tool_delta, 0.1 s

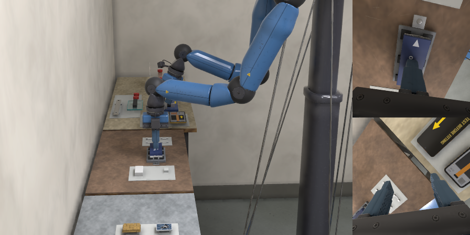R -59 620 2211, -37 93 2, 50 18 85, 73. L -83 705 1911, -1 100 0, 100 1 4, 0. Base. Camera 751, 0 30 95, 100 1 0

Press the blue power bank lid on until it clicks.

R500500502 L499505522499500500500 B500500500
